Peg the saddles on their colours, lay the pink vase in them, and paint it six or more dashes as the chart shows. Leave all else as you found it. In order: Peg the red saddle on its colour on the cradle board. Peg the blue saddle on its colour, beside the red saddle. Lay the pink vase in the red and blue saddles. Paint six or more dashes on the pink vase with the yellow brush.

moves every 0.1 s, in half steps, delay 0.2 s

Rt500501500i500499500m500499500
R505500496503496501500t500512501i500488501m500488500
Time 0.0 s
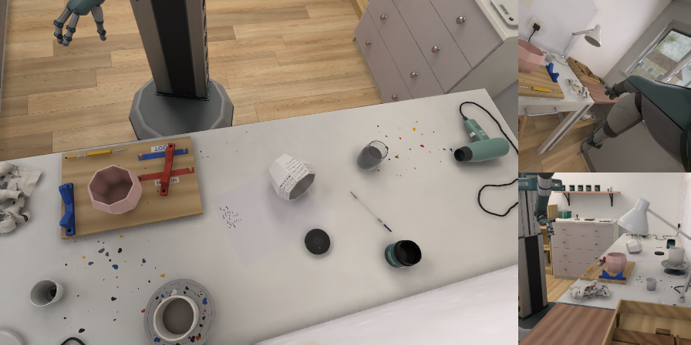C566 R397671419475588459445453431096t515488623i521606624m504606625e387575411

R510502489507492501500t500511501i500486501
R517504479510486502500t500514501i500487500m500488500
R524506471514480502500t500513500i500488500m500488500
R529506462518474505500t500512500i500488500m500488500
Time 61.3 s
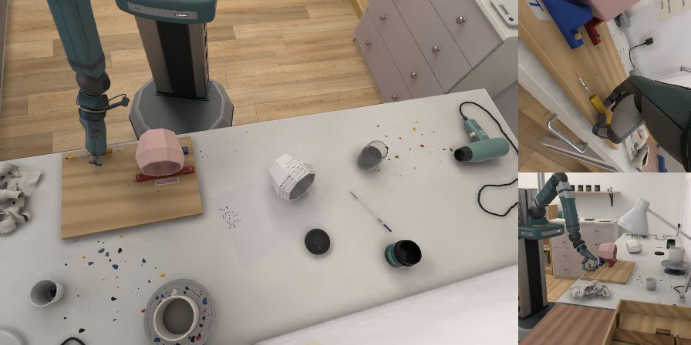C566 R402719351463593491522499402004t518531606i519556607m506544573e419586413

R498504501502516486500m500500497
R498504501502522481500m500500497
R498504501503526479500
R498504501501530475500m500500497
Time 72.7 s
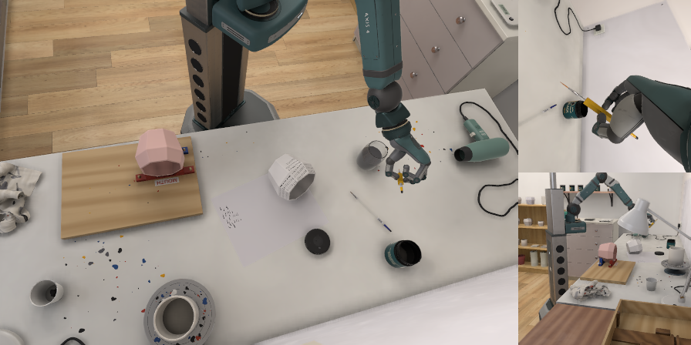C566 R614672318494579438590477462003t518531606i519555608m506542569e552575414

R527508390467490515500
R527512390467490518500
R528514391468492517500
R527512403470492516500
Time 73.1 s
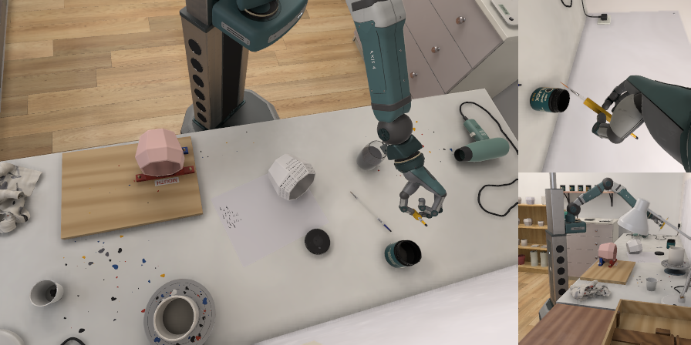C566 R620672295491562422594480473003t518531606i519555608m506542569e557588403

R524512415474494515500
R517510434478496510500
R514508449484498508500
R507502472489498505500
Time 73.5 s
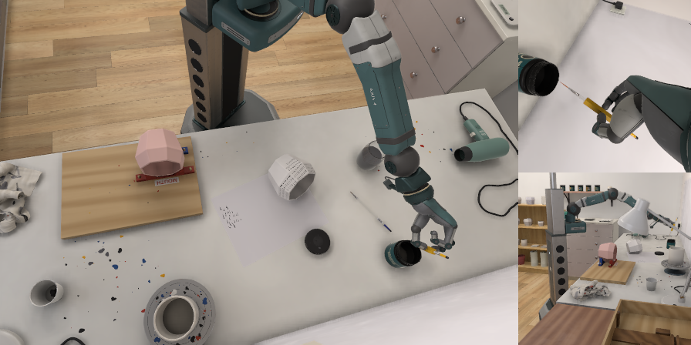C566 R625674275489545412597487481003t518531606i519555608m506542569e561608393

R505500491
hold
hold
hold
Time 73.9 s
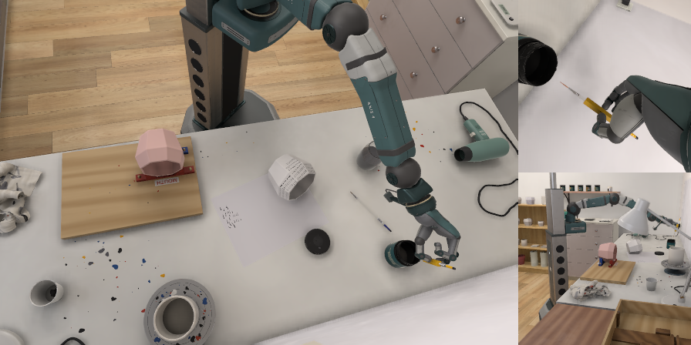C566 R626674270489539409598489483003t518531606i519555608m506542569e562617390

hold
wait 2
R499514507
R500528513
R503542516500498500500
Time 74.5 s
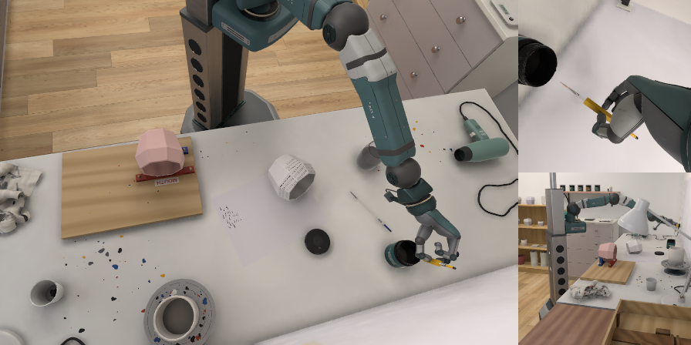C566 R626674270489539409598488483003t518531606i519555608m506542569e562617390

R507548514
R509552514500498500500
R508550512
R508544512500498500500
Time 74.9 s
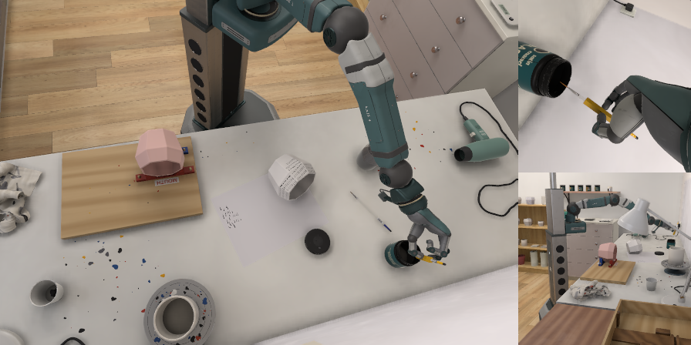C566 R627683273490539409598488484003t518531606i519555608m506542569e563619390

R507538510
R505520506
R501508502
hold
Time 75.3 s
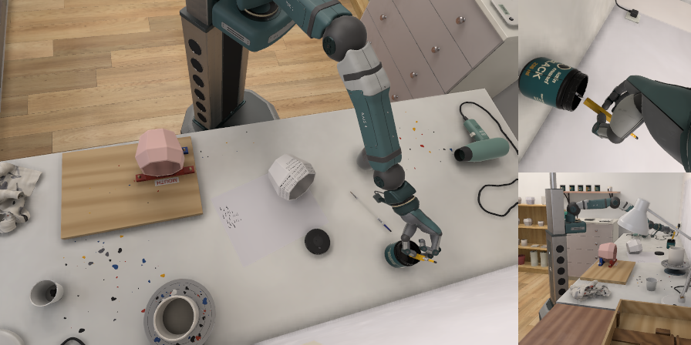C566 R629692275491539409598488485003t518531606i519555608m506542569e564625390

hold
hold
hold
R498480496
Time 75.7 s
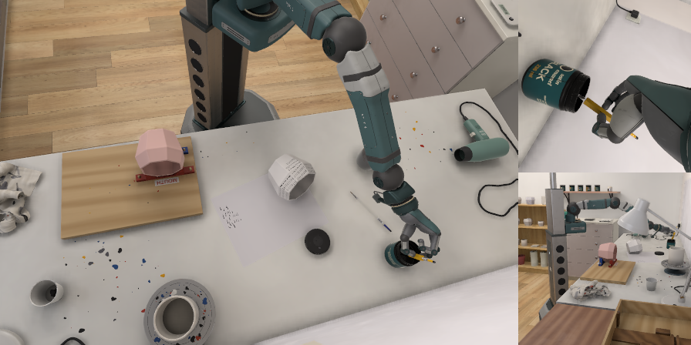C566 R629692275491539409598488485003t518531606i519555608m506542569e564625390

R495462494
R489440490500502500500
R480432490500504500500
R455434499502506499500
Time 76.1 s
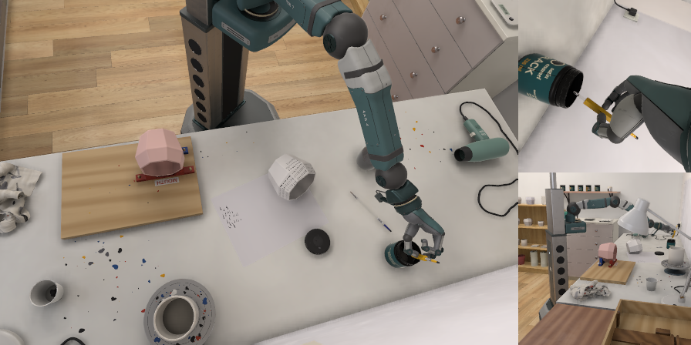C566 R628688275491539409598488485003t518531606i519555608m506542569e564623390

R429446514502508499500
R408462526502510499500
R398478533504512498500
R392490534505514496500
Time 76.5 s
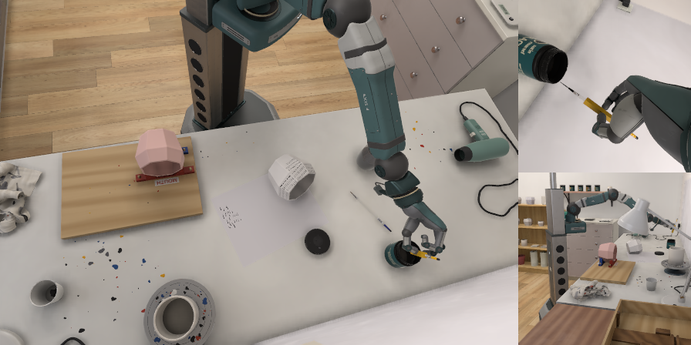C566 R618675275487540409597488481003t518531606i519555608m506542569e560609391

R390494534505514496500
R387498534506516495500
R387500534506516495500
R388502535507516492500
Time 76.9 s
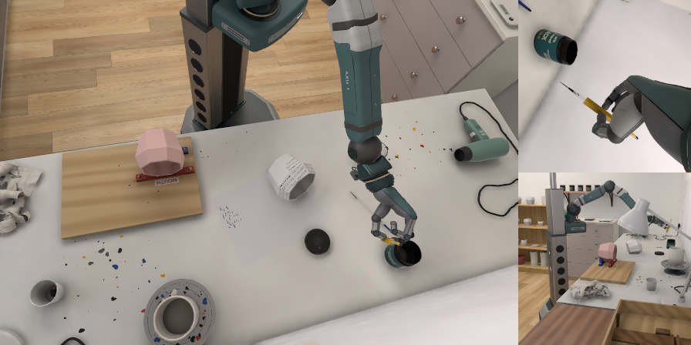C566 R596672282480543412595486472003t518531606i519555608m506542569e551594395

R388504535507518492500
R388504535507518492500
R388506535506518493500
R388508535506520493500
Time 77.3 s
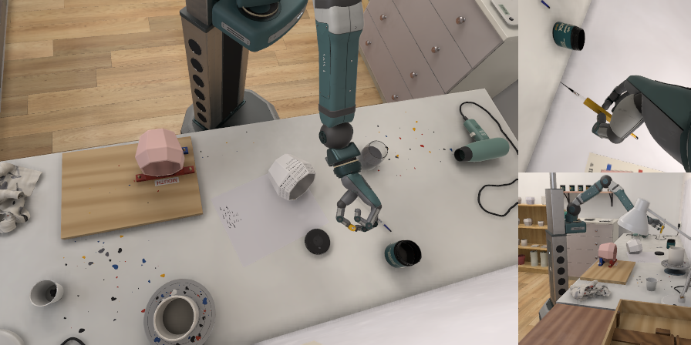C566 R574673290472548417590483460003t518531606i519555608m506542569e542585398

R391514536507520492500
R393520535506520490500
R393528535506522490500
R395536535508522489500
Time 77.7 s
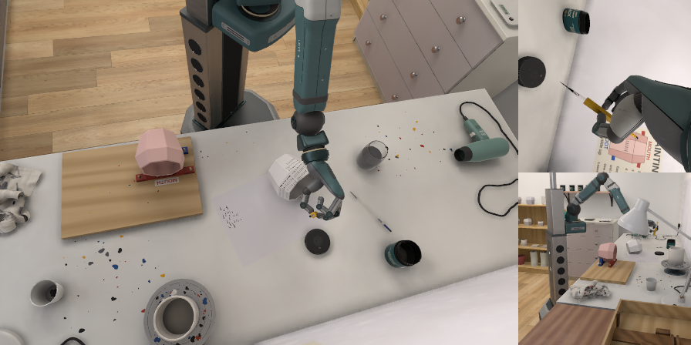C566 R554675296466553422584480449003t518531606i519555608m506542569e534579401

R398542537507522488500
R402548536507522486500
R405554534507524486500
R406556536507524486500
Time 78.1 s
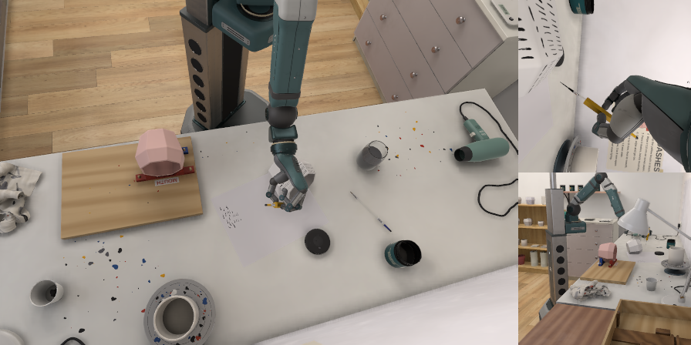C566 R533682304459560431573477436003t518531606i519555608m506542569e526578401

R412556538506522488500
R421550533504520489500
R432546530504518489500
R452544521503514492500
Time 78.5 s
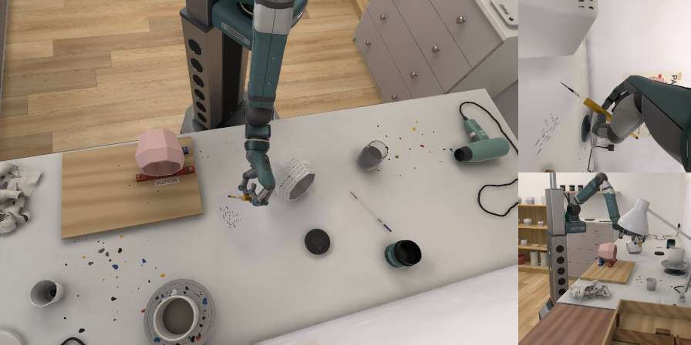C566 R513695312454567442558473423003t518531606i519555608m506542569e519582397

R474540510
R490526502
hold
hold
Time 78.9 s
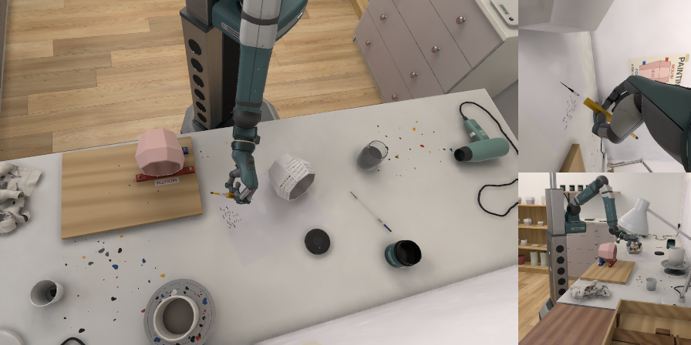C566 R505703316453571447550472418003t518531606i519555608m506542569e514587393

hold
hold
R500504500
R500508500
